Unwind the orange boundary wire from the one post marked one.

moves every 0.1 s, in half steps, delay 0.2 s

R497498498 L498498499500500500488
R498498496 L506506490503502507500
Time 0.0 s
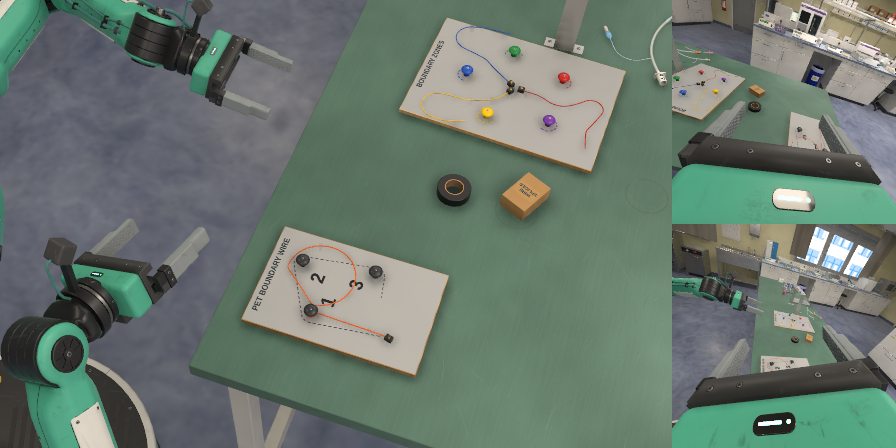C555 R458736423550516585581457460110e447802323 L488775517593522472473489404110e376790597

R497498493 L517518475510504515479
R500500488 L527532463513508522500
R500500481 L530540457516510528487
R498498476 L531544456518510529500
R497498470 L528546456518510529488
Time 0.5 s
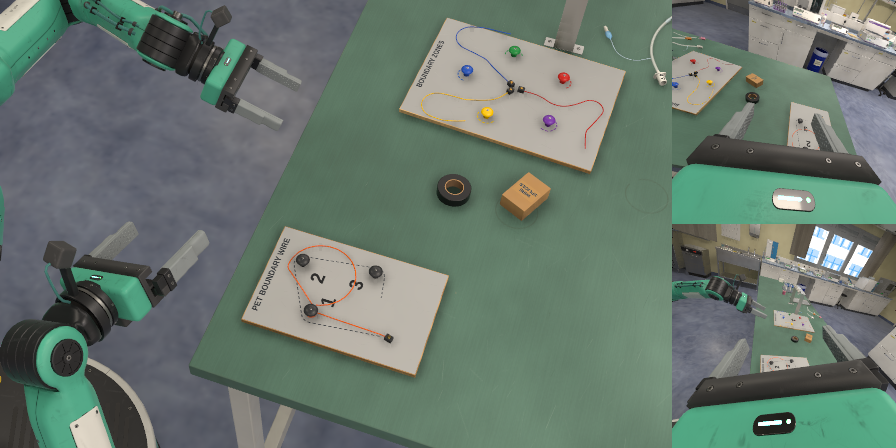C555 R458736421550516585581457460110e447802322 L493780511588536470471492405075e386794594

R499498467 L526550460517510531500
R498498464 L525550461517510531488
R499498462 L525552461518510529500
R500498461 L524554463518510529487
R500500461 L525556466518510529500
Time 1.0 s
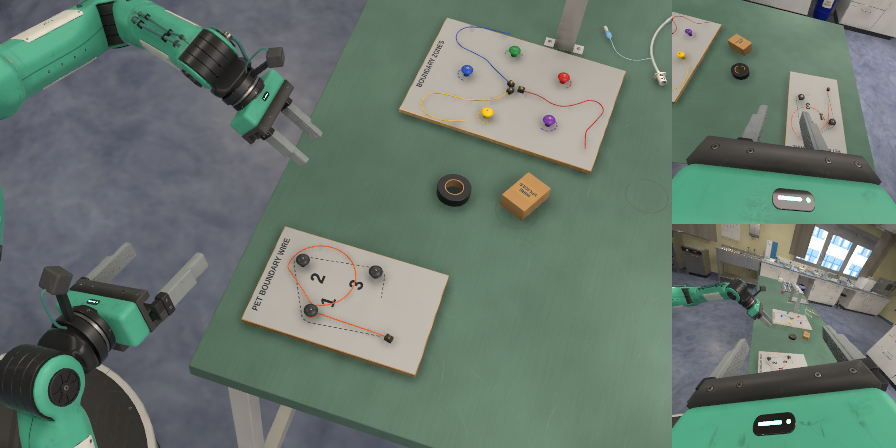C555 R458736412550516585581457460110e441804316 L502794500571564470463498407049e409798583

R497498461 L524556468518510529488
R499498462 L521556468516510528500
R499498462 L521558468516510528500
R500498465 L522558471518508529500
R500498469 L519558472518508529500
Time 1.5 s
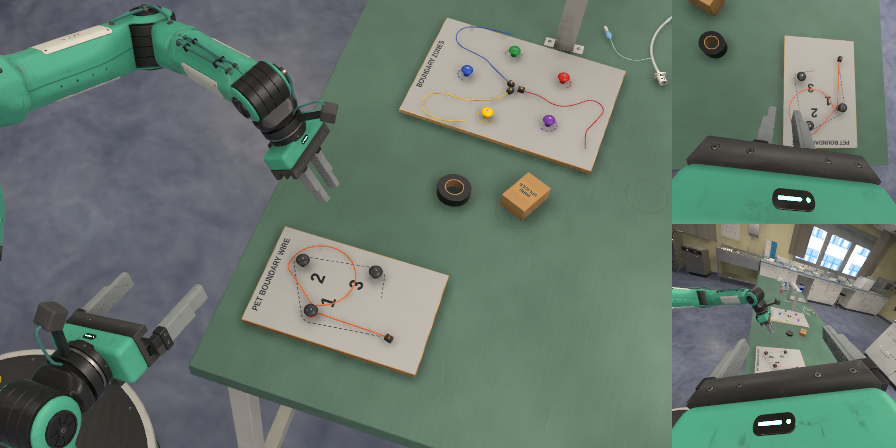C555 R459736401550516585581458460110e434807309 L509810491547585476454501411024e426799571

R497498473 L517560475516510528500
R497498477 L512558479514510527500
R498498485 L509550485512506519500
R499498490 L506540490507502509500
L503524495
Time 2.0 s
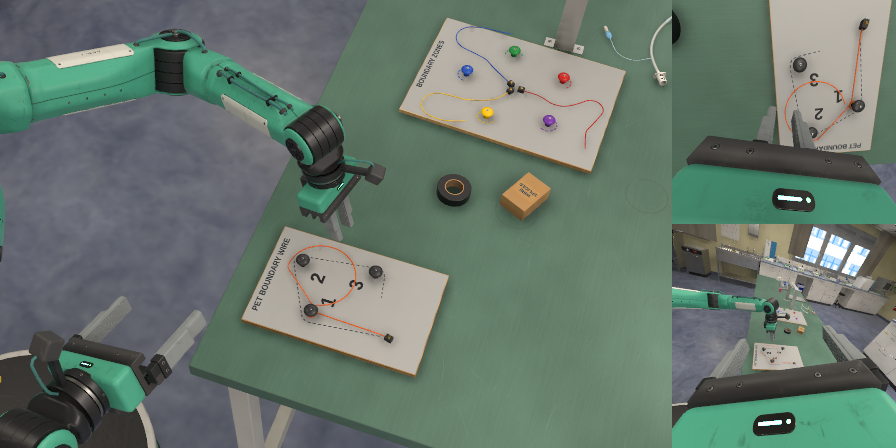C555 R460736393550516585581458460110e428810306 L514827484520597487446500416024e439799555

R497498501 L500508500500500500500
hold
hold
hold
hold
R496498502 L497496501
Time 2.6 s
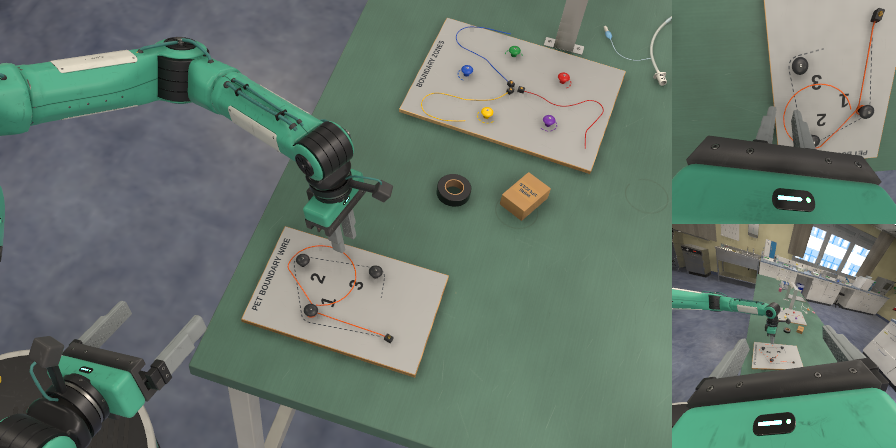C555 R460736392550516585581458460110e427810305 L515832482517598489445500416024e441801552

R495496504
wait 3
L497500501
L497504501
L496508500500498500500
L497508501
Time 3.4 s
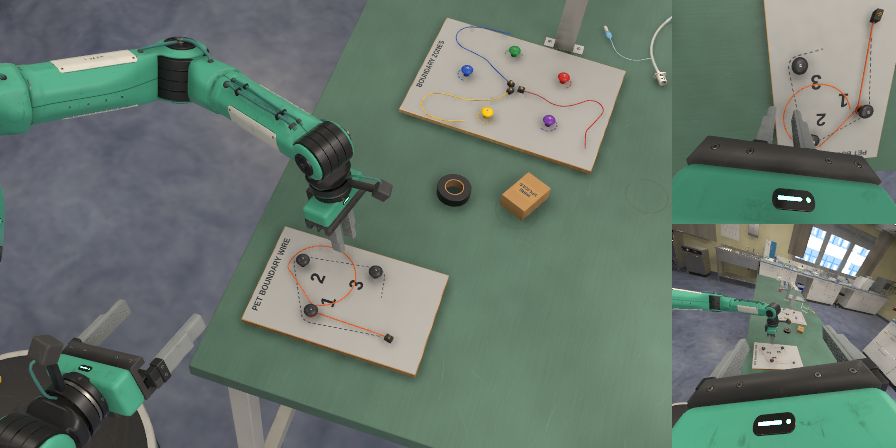C555 R459736393550516585581458460110e428810305 L515832482517598489445500416024e441801552

L497508501
L497508501500498500500
L497508501
L497508501
L497508501
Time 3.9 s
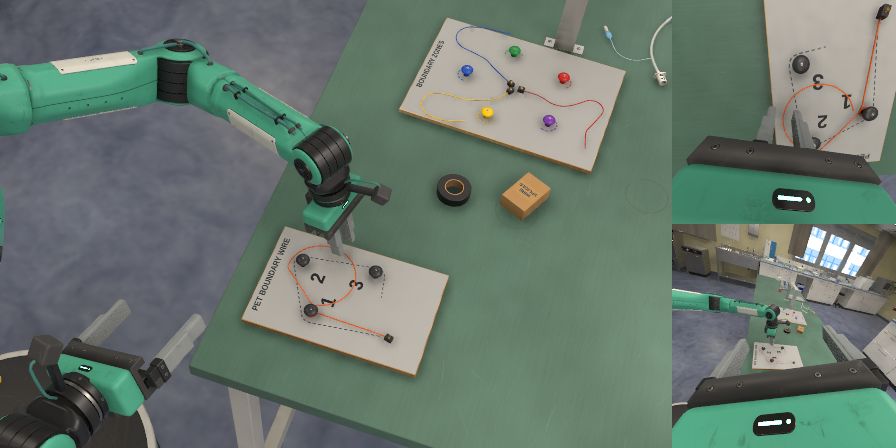C555 R459736393550516585581458460110e428810305 L515834482518598489447500416024e440802552

L497508501
L497508501
L497508501
L497508501
L499506502
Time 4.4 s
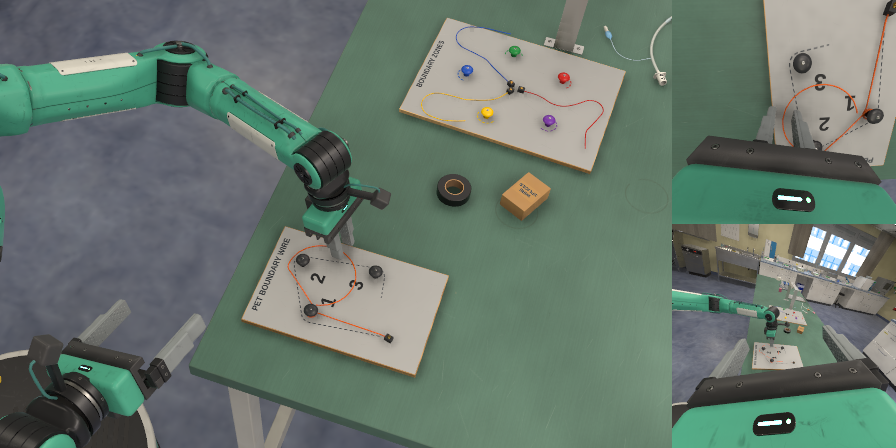C555 R459736393550516585581458460110e428810305 L515837482517598489447500415024e440803552

L499504502
L500506500
L499498502
hold
hold
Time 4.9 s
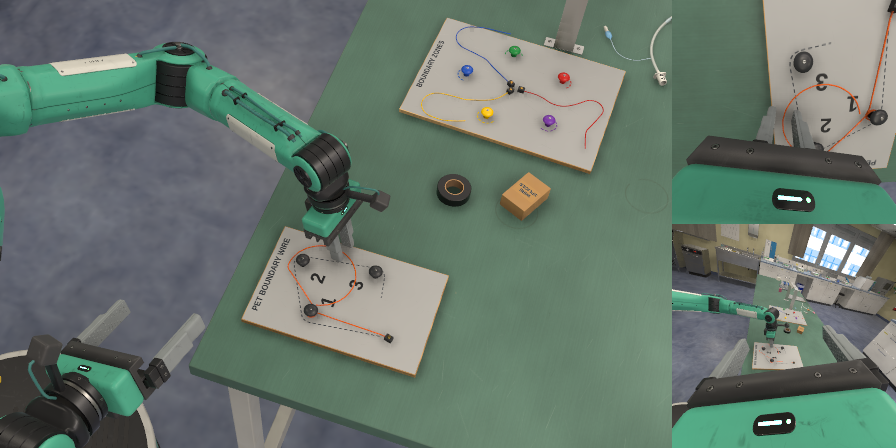C555 R459736393550516585581458460110e428810305 L514838482518598489447500415024e440804552

hold
hold
hold
L498500499
L498500499500500500476
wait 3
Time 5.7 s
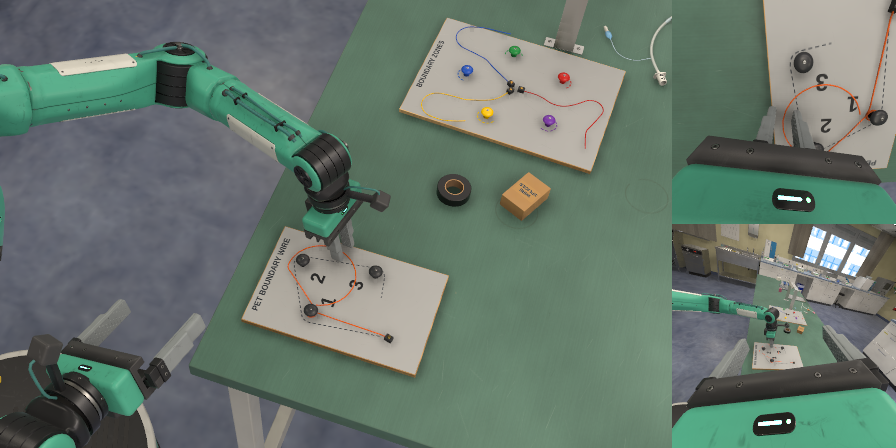C555 R459736393550516585581458460110e428810305 L514838482517598489447500415016e440804552

L499498502
L499478502498498499500
L499454502499498497500
L501432498499494495500
L504418498496490491500
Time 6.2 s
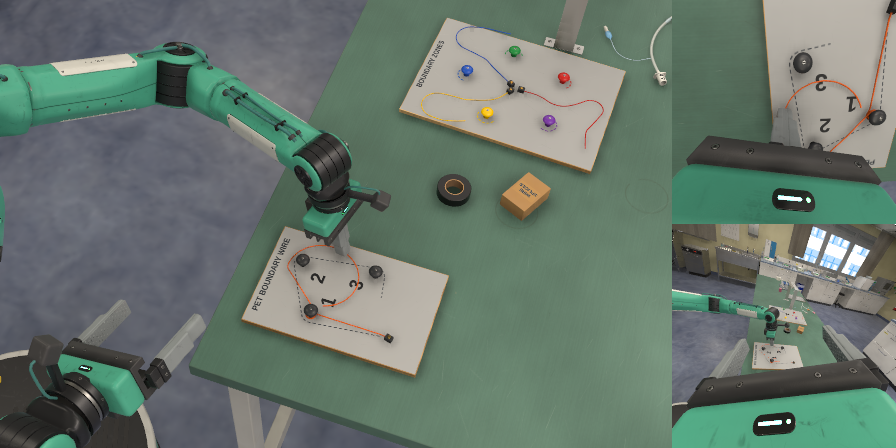C555 R460736393550516585581458460110e428810305 L515837482518598489447500415000e440803552

L508410495494488487500
L509412496495486485500
L511420493495486485500
L515432490493486484500
L516450489494488487500
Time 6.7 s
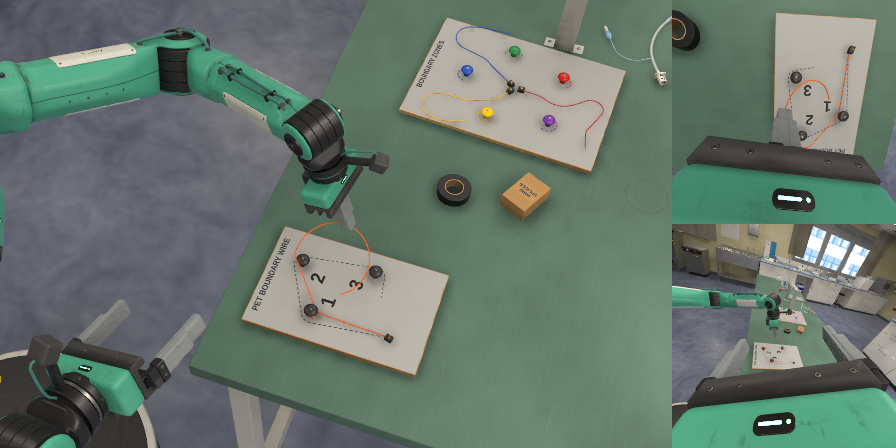C555 R459736393550516585581458460110e428810305 L517815481528595488455502410000e442795553

L514466488494492490500
L509482493
hold
L499498502501500498500
hold
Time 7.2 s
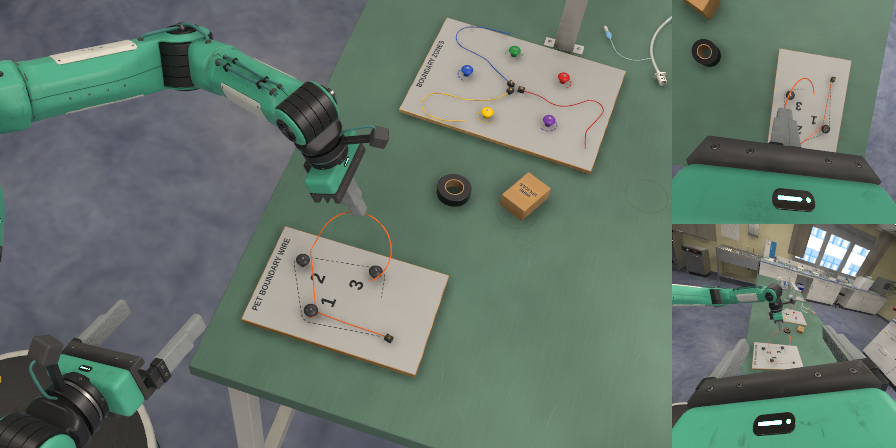C555 R460736393550516585581458460110e428810305 L521803478539591486464501407000e445791551

hold
L517498487499502497500
L537498469496502495500
L550498448493502491500
L554496429494502487500
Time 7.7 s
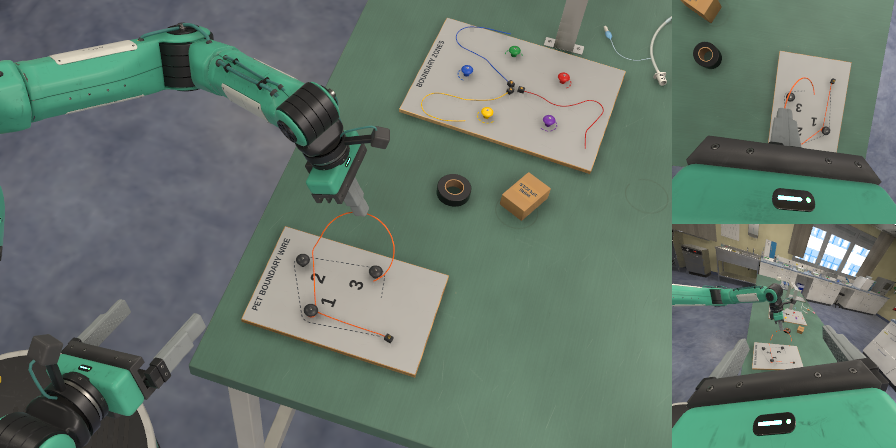C555 R459736393550516585581458460110e428810305 L522803477540591486463502407000e445791550

L547494409491500483500
L536492393491498480500
L516492386492498479500
L494492385492500479500
L470492389491502483500
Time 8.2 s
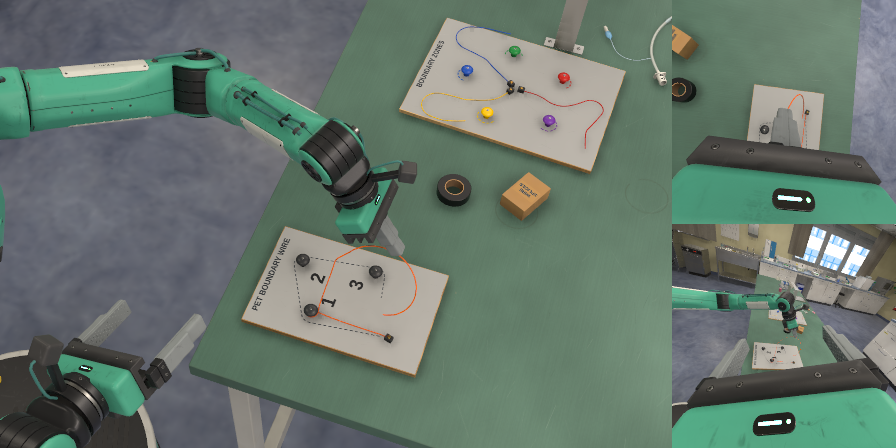C555 R460736393550516585581458460110e428810305 L536803456550584480463500407000e453791533

L453492395495506488500
L434492407497512493500
L418492419498514499500
L403494436501514503500
L393492453501516505500
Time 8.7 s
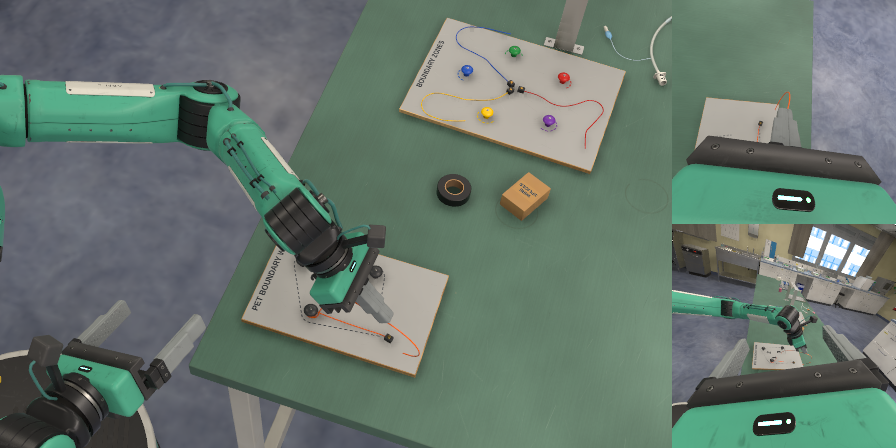C555 R459736392550516585581458460110e428810305 L527801426559576474459500409000e457793519

L385494474503514507500
L382494495505512508500e496512502
L385494518505510508500e494514515
L387496537504506509500e492512525
L396496557506502510500
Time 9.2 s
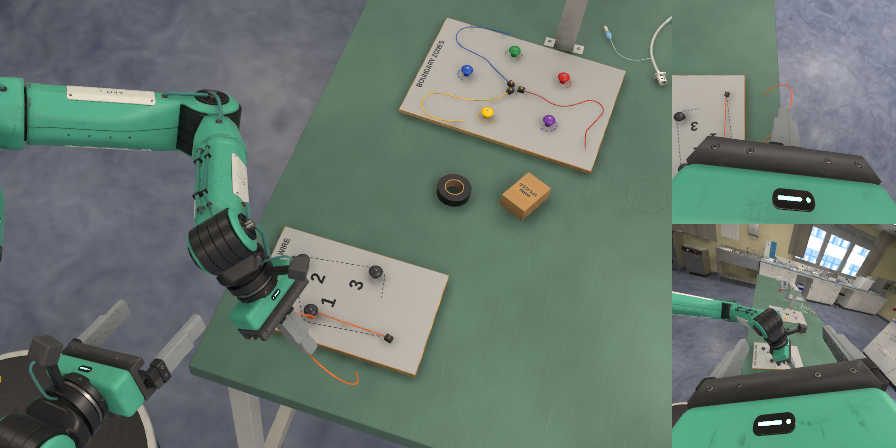C555 R459736392550516585581458460110e428810305 L498800414553579468448500415000e457795516

L408494573507498509500e491486558
L424494589503494507500e487458585
L437494602502488504500e479446602
L456494613501482503500e466468603
L473494619501478503500e455470606
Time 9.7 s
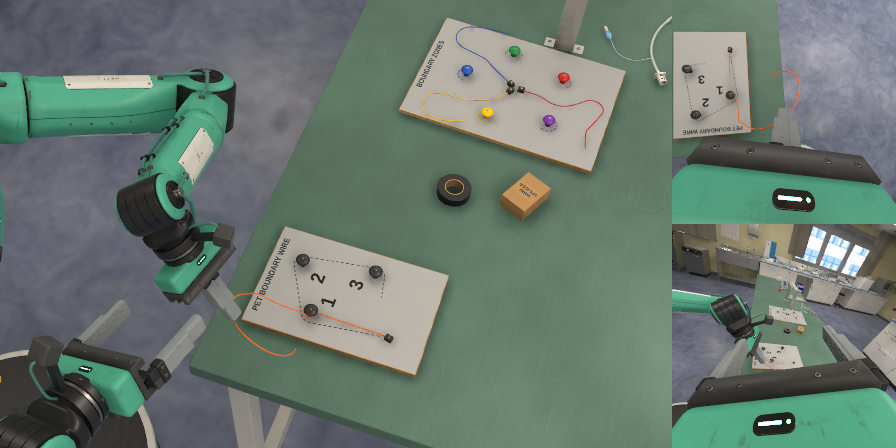C555 R459736392550516585581458460110e428810305 L472799430547583471447500415000e454793530

L496496621501474503500e446464610
L515494620502472501500
L533494617502470501500
L549496609502470501500
L567494595500474500500
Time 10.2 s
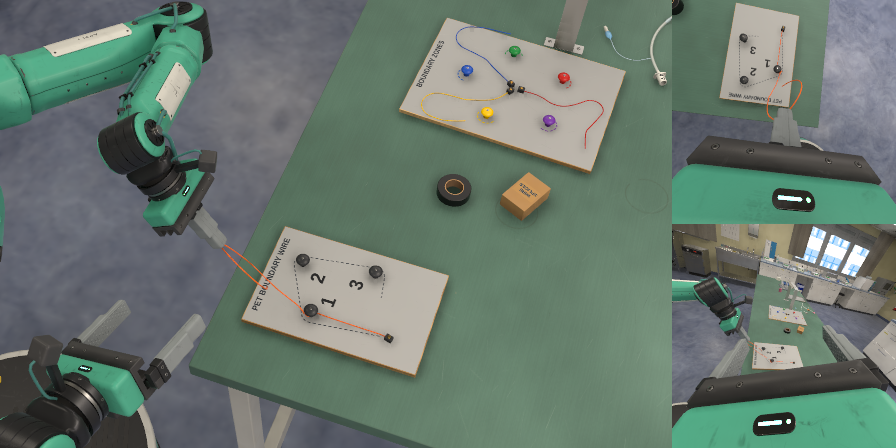C555 R459736393550516585581458460110e428810305 L467798461552583481466500406000e441784559

L581494583500476500500
L592494569500480500500
L602494551501486498500
L609492532501490494500
L613492514501494491500
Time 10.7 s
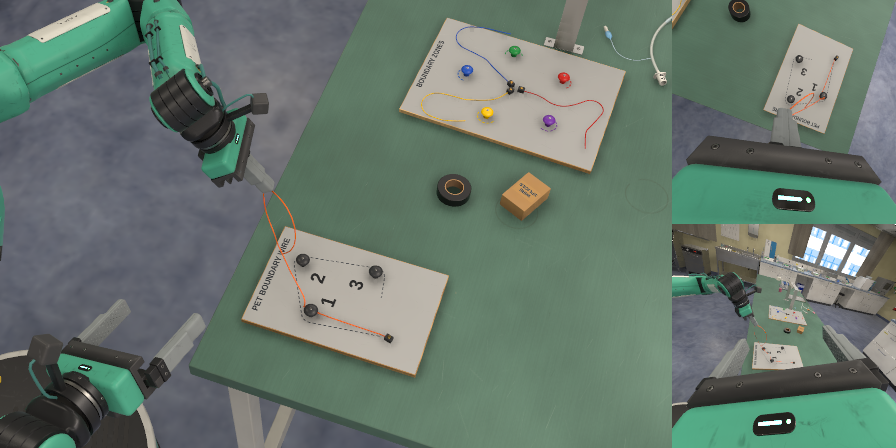C555 R459736393550516585581458460110e428810305 L487797486554584494489499401000e429783572

L615492494500500488500
L612492476500504488500
L605492456500506488500
L600494438499508490500
L588494422499512490500
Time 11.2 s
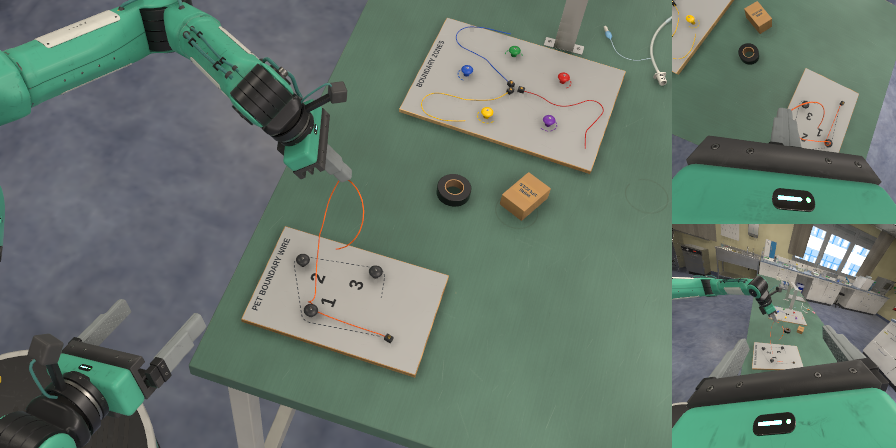C555 R460736393550516585581458460110e428810305 L518795489559580496493500400000e437783564

L576492408499514490500
L560490396499514490500
L543490388498516492500
L526492383500518493500
L509492380499518495500
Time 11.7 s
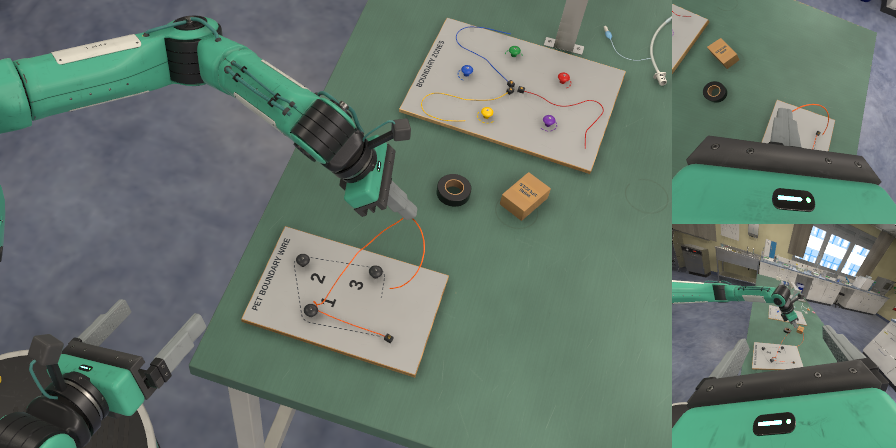C555 R460736393550516585581458460110e428810305 L541794468564576489483500401000e451782543

L491492378498518496500
L473492381499518497500
L456494390499518497500
L440494397500518500500
L427494408499518502500
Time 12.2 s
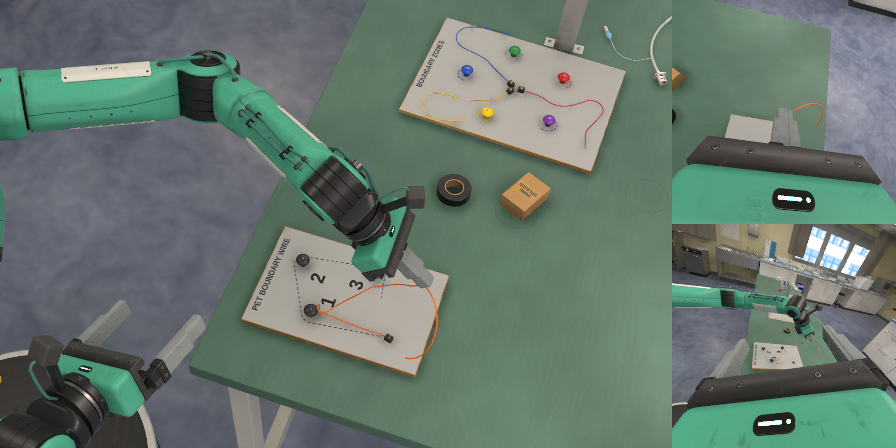C555 R460736392550516585581458460110e428810305 L543793436564574478467500406000e458780522

L414492418501516503500
L403494433502516504500
L394494447502516504500
L388494466501514505500
L384494480503514507500
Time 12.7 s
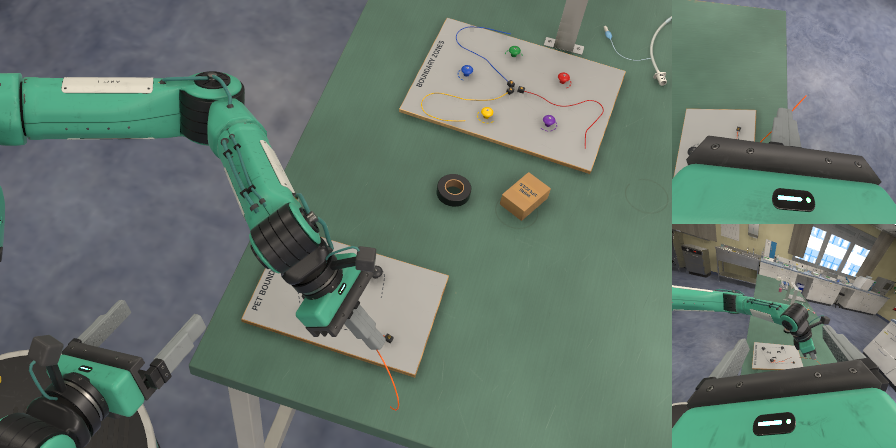C555 R459736392550516585581458460110e428810305 L523792411558575469452501412000e460780511

L383494498505512508500
L382496514505510508500
L386496532504508509500
L391494549506506510500
L400492566507502509500
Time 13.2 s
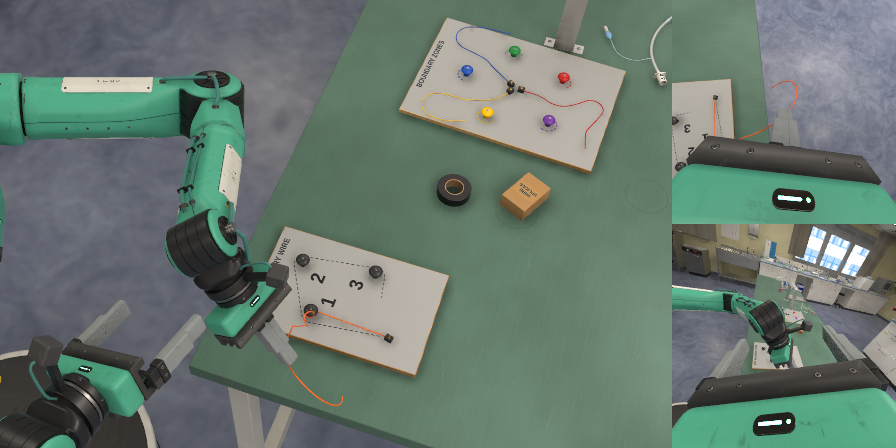C555 R459736392550516585581458460110e428810305 L491791406550579465442501419000e460780513

L411490580505498508500
L430486594504492505500
L449480605502488504500e478472584
L463480613501482503500e468458600
L474482617502478501500
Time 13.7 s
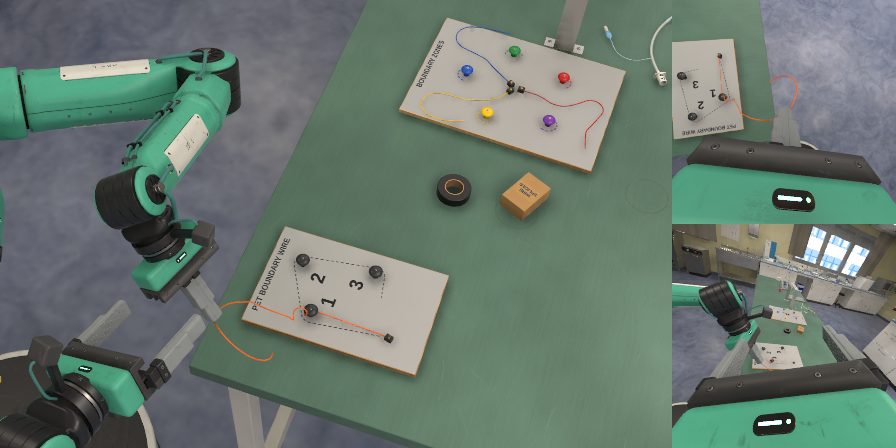C555 R459736392550516585581458460110e428810305 L466789424545583468442500419000e457779526

L486490622502476501500e449468609
L493498621499474502500e434470614
L502504622500470500500
L512510621502468501500
L532510614502468501500
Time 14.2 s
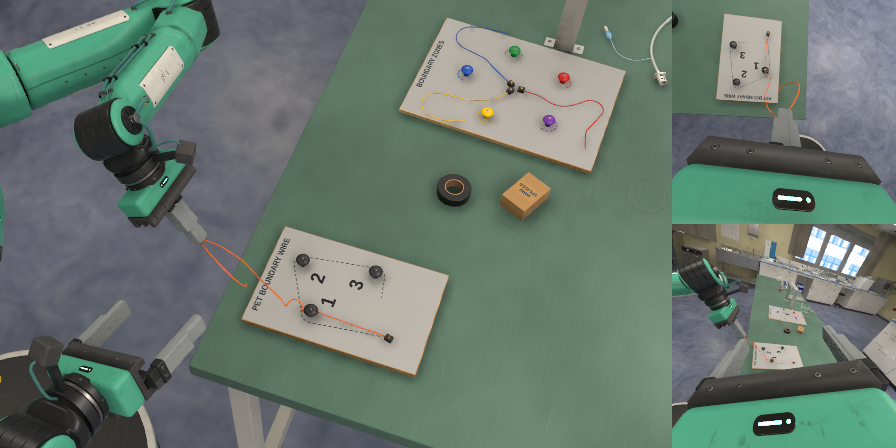C555 R460736392550516585581458460110e427810305 L460786456550583477459500409000e445770555

L550506607500468500500
L567500595500472500500
L581496583502476501500
L592496569502480501500
L600496555501486498500
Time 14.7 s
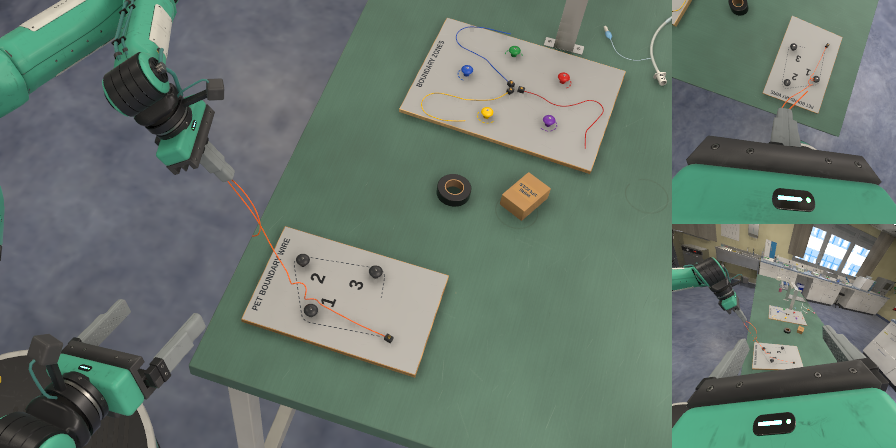C555 R459736393550516585581458460110e427810305 L471788486554584492487499401000e426773576

L603494538500490496500
L600494524500494496500
L587496510501498494500
L573496502500498493500
L559496495500500493500
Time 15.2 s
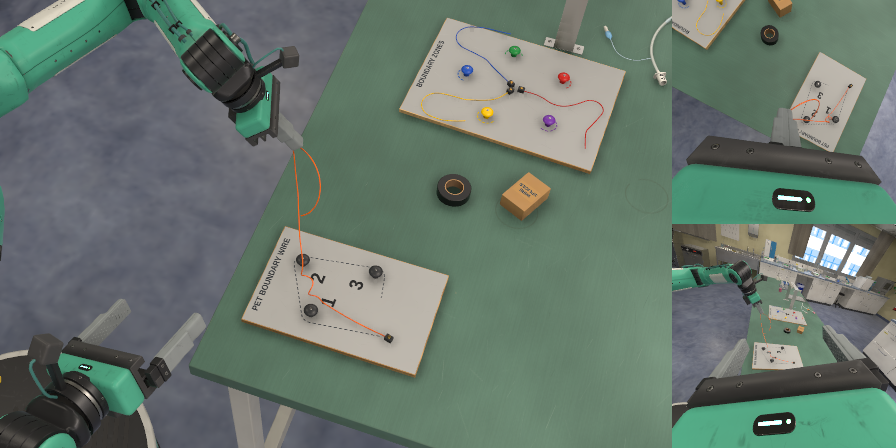C555 R459736393550516585581458460110e427810305 L498787500555584500500500400000e426774576

L542496492
L522496494
hold
hold
hold
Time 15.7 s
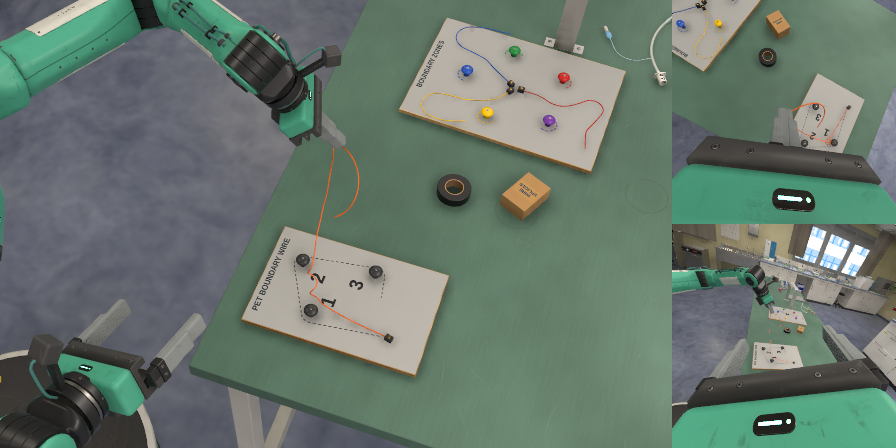C555 R460736393550516585581458460110e427810305 L513787500558582500500500400000e431775572

L497498501501500498500
hold
L507498509499498497500
L523498523499496497500
L542504539499494497500
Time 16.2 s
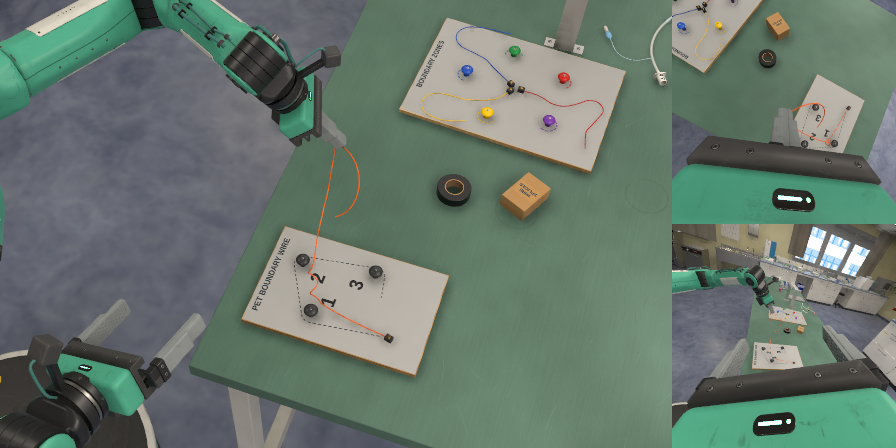C555 R459736393550516585581458460110e427810305 L513787500559581500500500400000e431775572

L556510550500492496500
L565522555501490494500
L568536554501490491500
L562556544500494493500
L552576531501496494500
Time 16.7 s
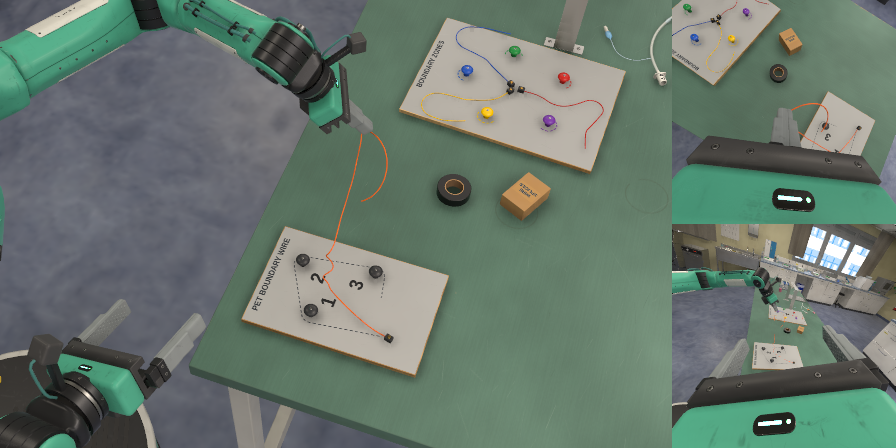C555 R459736393550516585581458460110e427810305 L525790511561579504507500400000e431776572

L538588518e501534494
L525596505500500496500
L515598498
L509596493
L503586490501502498500
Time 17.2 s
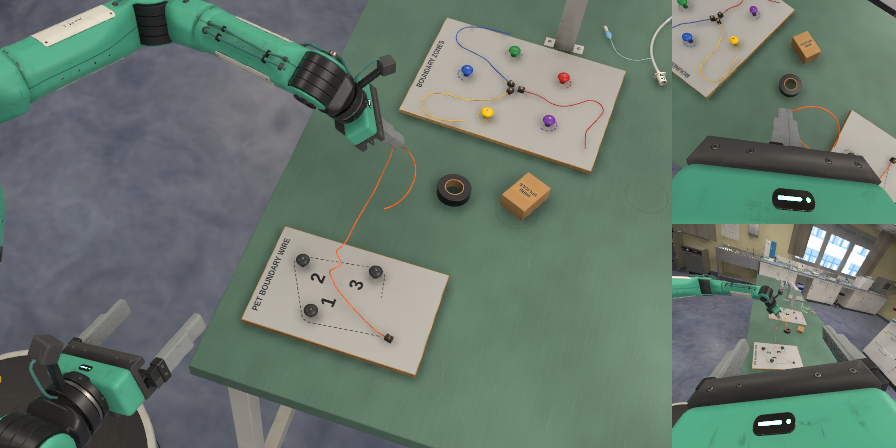C555 R460736393550516585581458460110e428810305 L539811518564576507510500401000e430785571

L501576491
L500560493
L498544492498502499500
L497528493
L498510499500500500500
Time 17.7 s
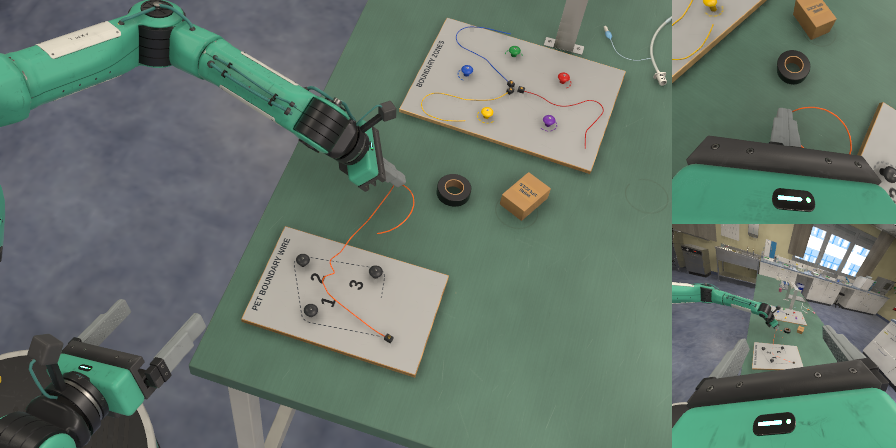C555 R459736393550516585581458460110e428810305 L541834516565576507509501400000e430795568

L497500501
L497498501
hold
L497498501500500500540
L497498501500500500540
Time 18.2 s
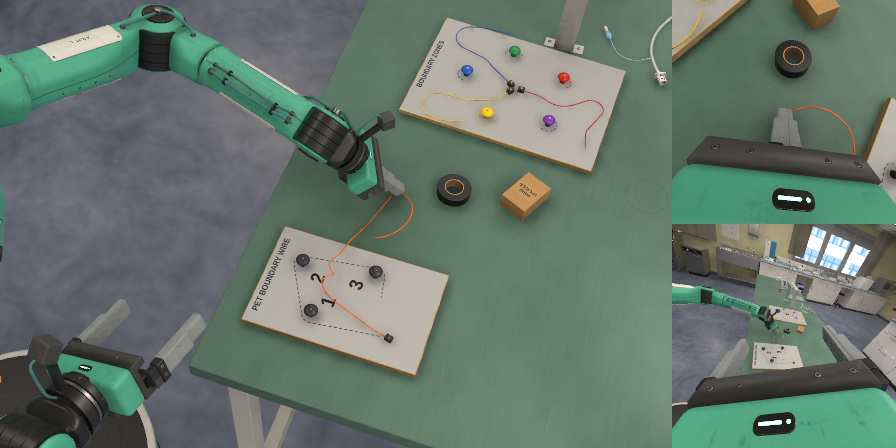C555 R459736393550516585581458460110e428810305 L541838515565576506509500400000e430797568

L499498502500500500540
L500498500500500500520
hold
hold
L491486499
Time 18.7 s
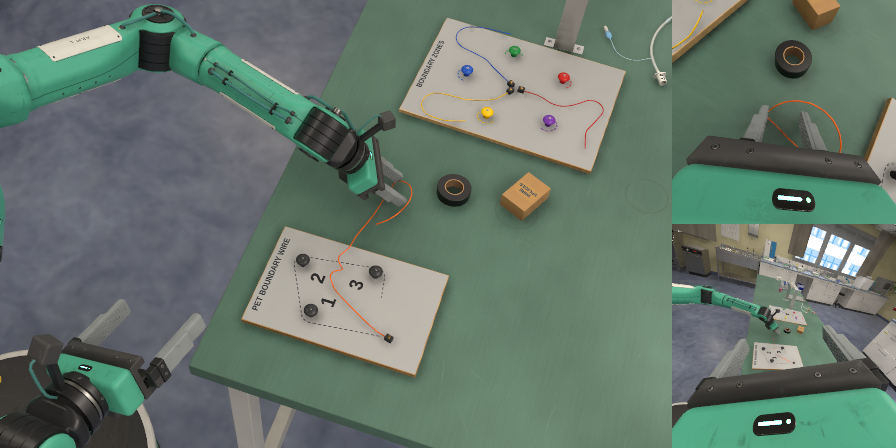C555 R459736393550516585581458460110e428810305 L541838515565576506508500400045e430797568

L481466500
L472442500
L464424497
L458414496
L455410497
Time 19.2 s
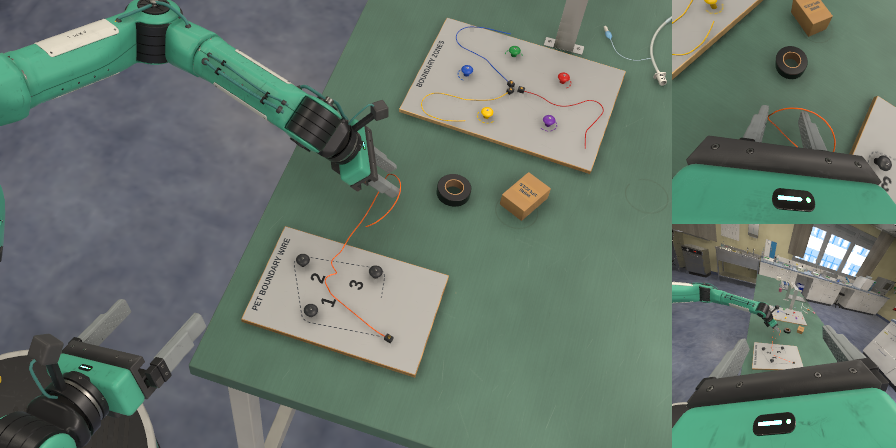C555 R459736393550516585581458460110e428810305 L536829515565575506509500400045e428794570

L460414497
L464422497
L472438497
L478454498
L485470498
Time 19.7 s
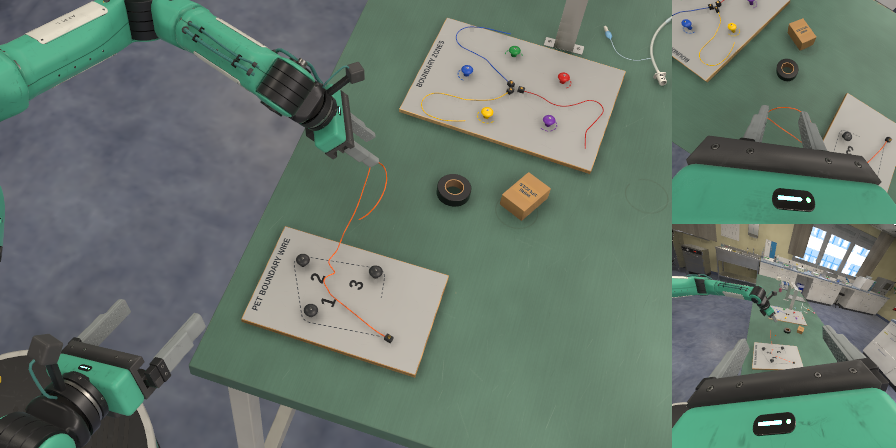C555 R459736393550516585581458460110e428810305 L526807514565575506508500400045e425785575

L491486499
L497496501
hold
hold
hold
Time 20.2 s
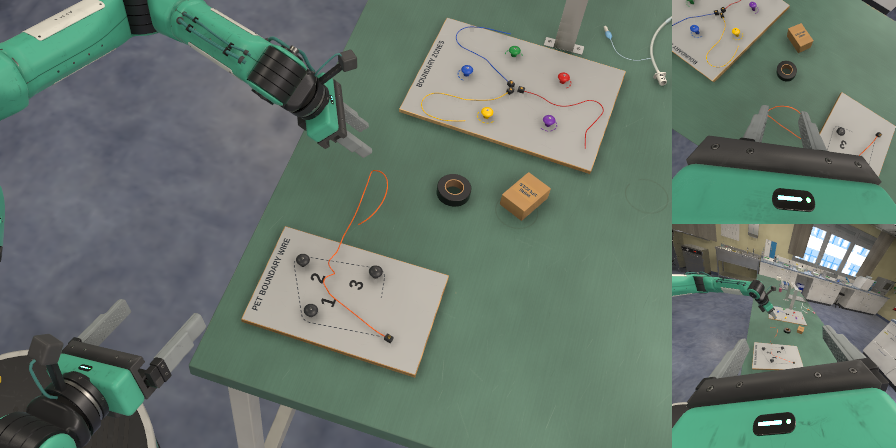C555 R459736393550516585581458460110e428810305 L523802514565576506509500400045e425783576

hold
hold
hold
hold
hold
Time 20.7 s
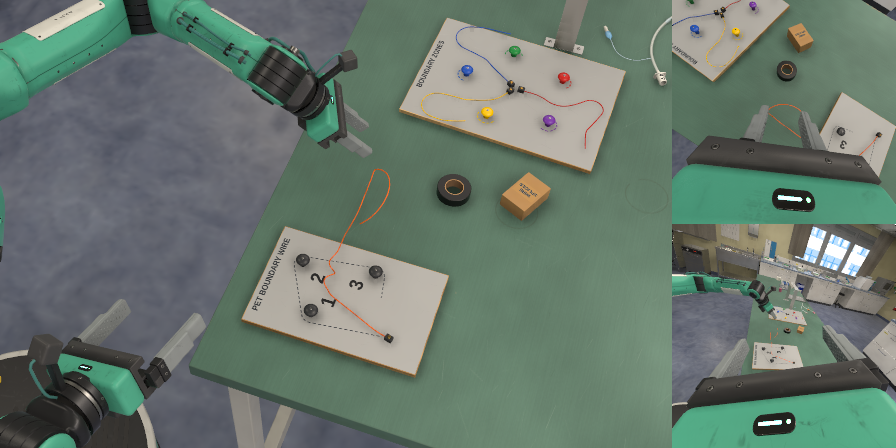C555 R459736393550516585581458460110e428810305 L523802514565576506509500400045e425783576

hold
hold
hold
hold
hold
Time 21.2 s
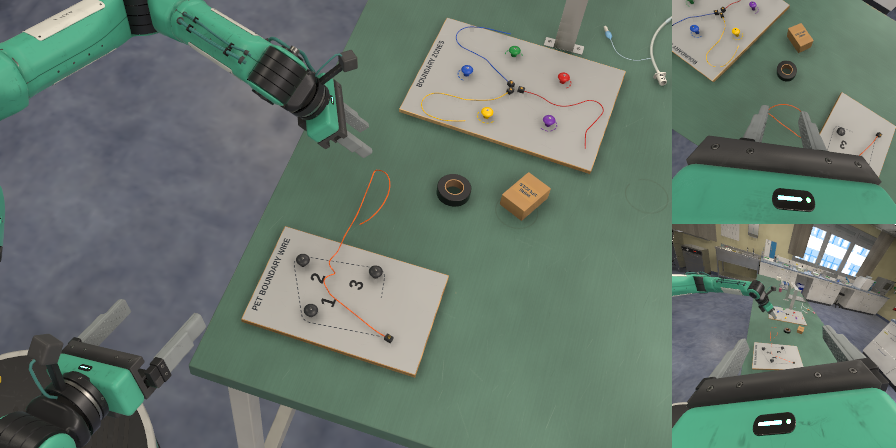C555 R459736393550516585581458460110e428810305 L523802514565576506509500400045e425783576

hold
hold
hold
hold
hold
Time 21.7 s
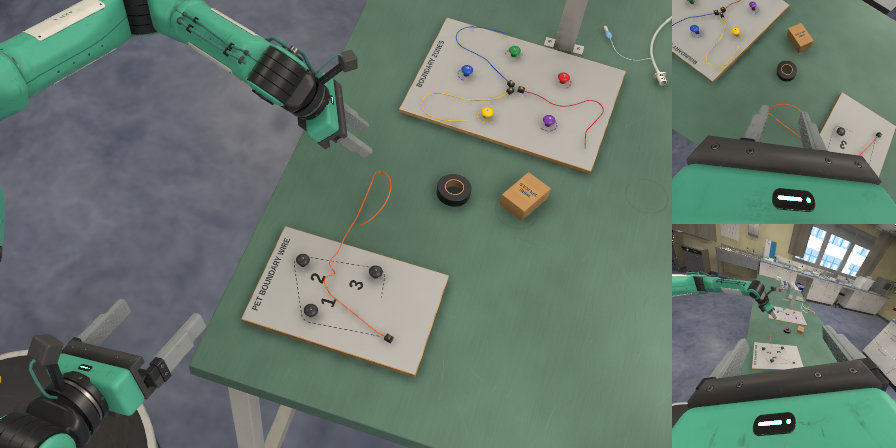C555 R459736393550516585581458460110e428810305 L523802514565576506509500400045e425783576

hold
hold
hold
hold
hold
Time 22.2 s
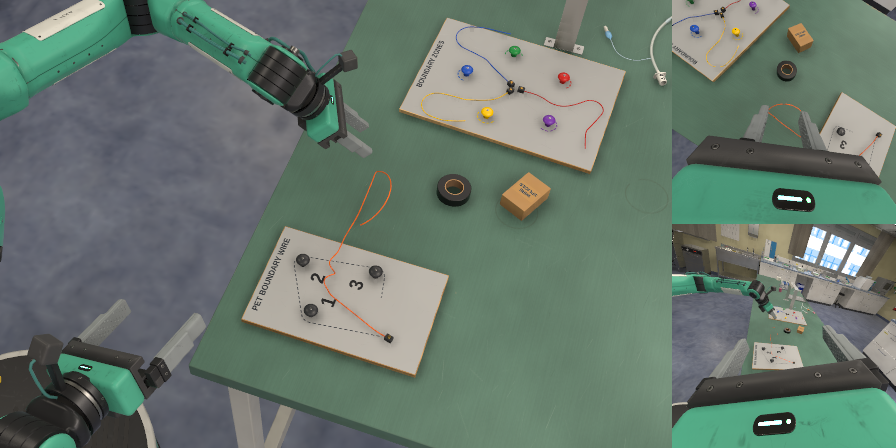C555 R459736393550516585581458460110e428810305 L523802514565576506509500400045e425783576

hold
hold
hold
hold
hold
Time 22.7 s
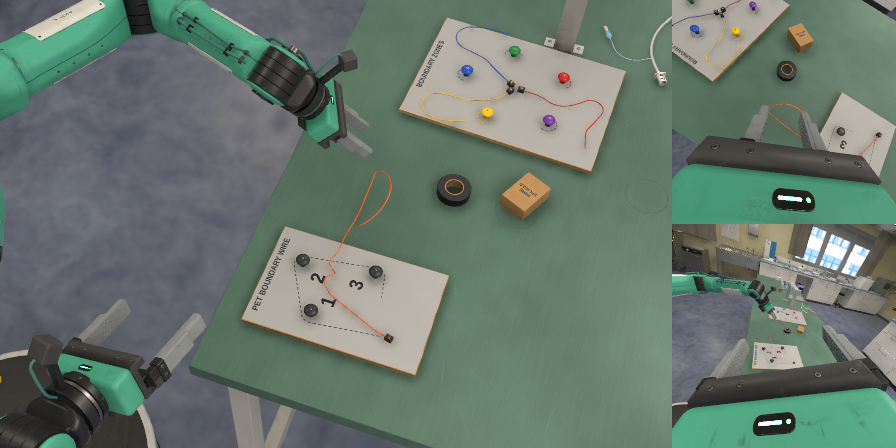C555 R459736393550516585581458460110e428810305 L523802514565576506509500400045e425783576

done
